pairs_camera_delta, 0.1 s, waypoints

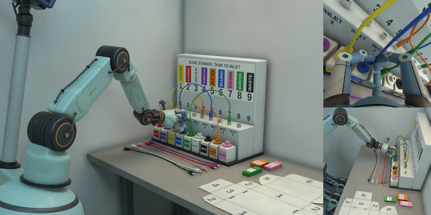R 111 69 1951, 76 15 63, 64 -1 -77, 3, tips 0 -13 132, 6 5 132, -7 4 131. Base. Camera 610, 0 -98 -21

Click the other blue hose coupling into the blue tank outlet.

position x=-1 y=-2 z=-1 rotation rx=-0.2 ry=+0.0 rz=+0.0 grip=+16 thumb thumb_x=+0 thumb_y=-4 thumb_z=+1 index index_x=+11 index_y=+5 index_z=+0 middle middle_x=-8 middle_y=+5 middle_z=+1 | base forward=+0 left=+0 turn_left=+0.0
